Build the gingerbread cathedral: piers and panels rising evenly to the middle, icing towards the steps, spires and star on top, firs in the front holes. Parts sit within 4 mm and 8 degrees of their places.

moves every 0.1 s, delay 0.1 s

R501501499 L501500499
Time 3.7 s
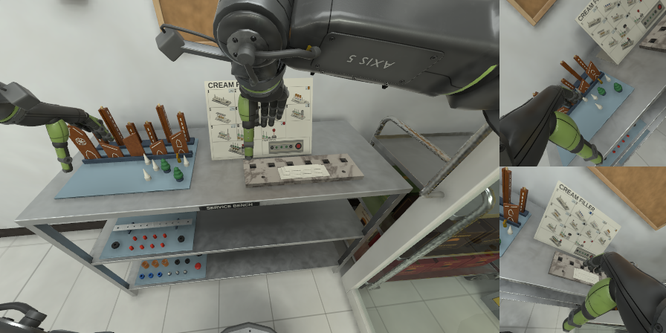C543 R501554328500600501518499598096t515488623i521606624m504606625r487607622l472604602e571518288 L405570334501600499481500402096t515512623i521394624m504394625r487393622l472396602e369567259 E511542

R501498499 L501498499
R501491499e500491500 L501491499e500491500
R501483499e500482500 L501482499e500482500
R502477499e500477500 L501476500e500476500
R502475499e500476499 L501475500e500474500
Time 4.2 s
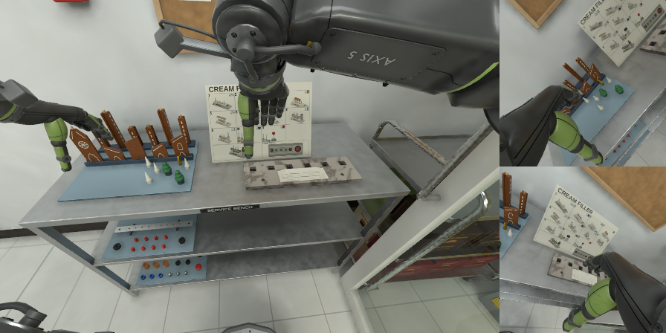C543 R501552328500600501518499598096t515488623i521606624m504606625r487607622l472604602e571517288 L405568334501600499481500402096t515512623i521394624m504394625r487393622l472396602e369566259 E511542

R501477499e500477499 L501477499e500476500
R501480499e500479500 L502480499e500479500
R501484499e501481501 L502484499e500483500
R501491500e501486502 L501490499e501490499
hold
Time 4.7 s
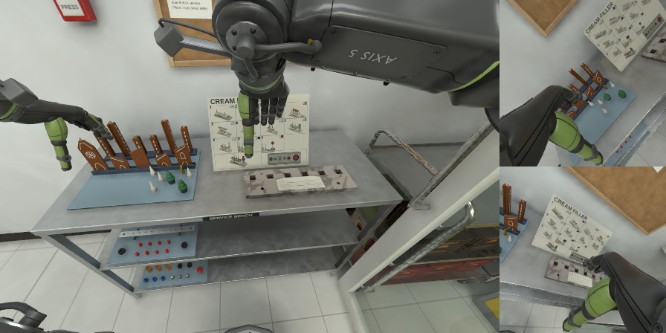C543 R501553328500600501518499598096t515488623i521606624m504606625r487607622l472604602e571518288 L405569334501600499481500402096t515512623i521394624m504394625r487393622l472396602e369567259 E511542

hold
hold
R501499498
hold
Rm500499500
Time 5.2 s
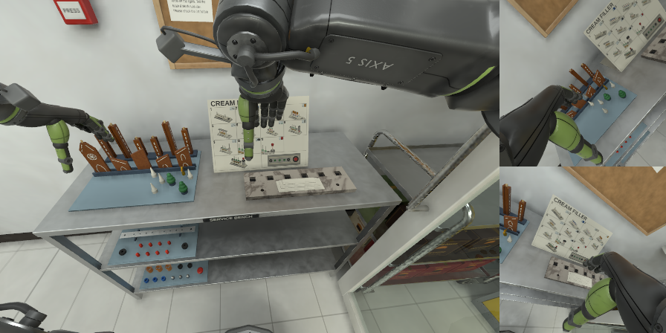C543 R501554328500600501518499598096t515488623i521606624m504606625r487607622l472604602e571518288 L405570334501600499481499402096t515512623i521394624m504394625r487393622l472396602e369567259 E511542

Ri498500500m500485500r500492501l500499501
Ri496500500m500453485r500462496l502480507
Ri495500500m501445465r502438471l505448498
Rm502460454r502448450l507438471
Ri498500500m502484465r503476452l505461452
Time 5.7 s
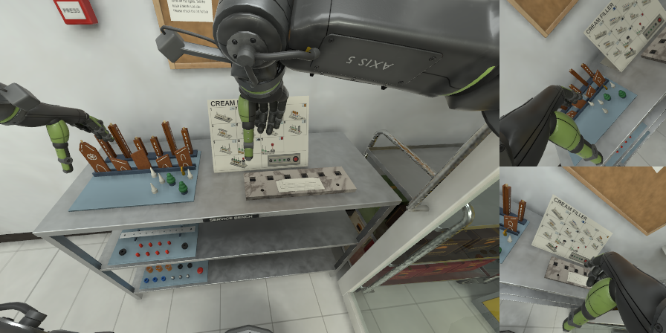C543 R501554328500600501518499598073t515488623i516604624m505548591r489544593l477551599e571518288 L405570334501600499481499402096t515512623i521394624m504394625r487393622l472396602e369567259 E511542

Rr501496474l502488464
Rl500501484
Rr500500498
Rt500511501i500489501r500500499l500500497 L499502496500499500500
L496505489500497500500
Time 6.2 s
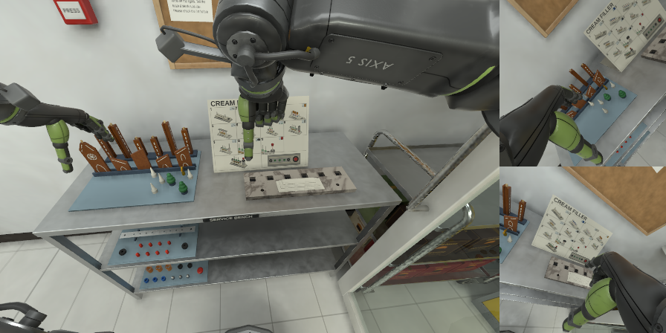C543 R501554328500600501518499598067t515491624i515602625m506544574r490540567l478539561e571518288 L404570334501600499482499402096t515512623i521394624m504394625r487393622l472396602e370568259 E511542

Rt500514501i500486501 L494508483500493500500
Rt500512500i500487500 L491509479500488500500
Rt500513500i500487500 L490510478500485500500
Rt500512500i500488500 L491510479500484501500
Rt500511500i500495500 L492510479500483501500e502514488
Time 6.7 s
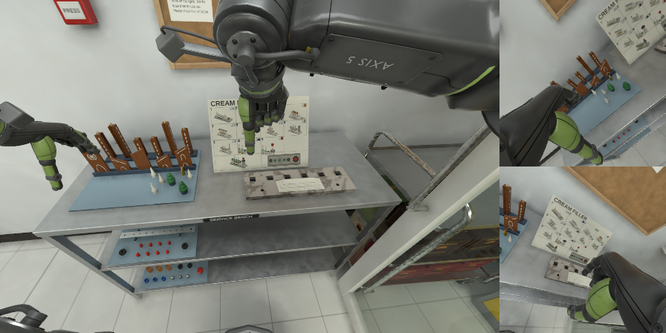C543 R501554328500600501518499598035t515512624i515580625m506544574r490540566l478539560e571518288 L399575324501600500504500400096t515512623i521394624m504394625r487393622l472396602e372582256 E511542

Rt500503500i500495500 L491510478500483501500e500509483
Rt500502500i500496500 L491509478500484500500e500508482
Rt500502500 L491509478499484500500e500508482
Ri500496500 L491509480499487501500e501507483
Rt501515497i501486497m500500497r500500498l501501498 L493508483500492501500e501506483
